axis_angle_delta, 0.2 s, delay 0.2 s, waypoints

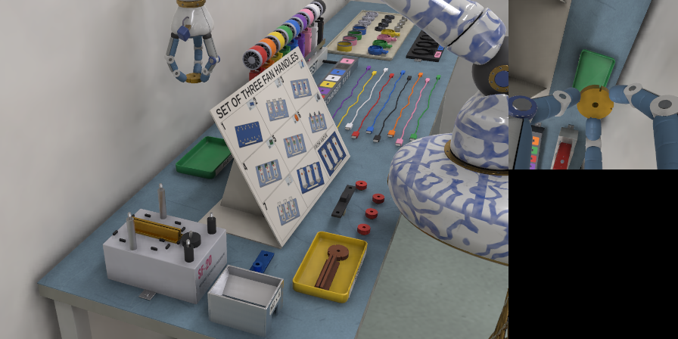R 673 5 254, -1 -1 -100, 98 -22 0, 34, tips 0 -24 146, 25 13 146, -20 12 146. Base. Camera 71 1105 714, 34 -80 -49, -92 -39 0

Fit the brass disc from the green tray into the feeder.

position: 0.0 0.0 0.0; gripper: 2.0; thumb: 0.0 0.6 -0.2; index: -0.8 -0.5 -0.3; middle: 0.7 -0.4 -0.3
base: -0.4 3.2 0.1
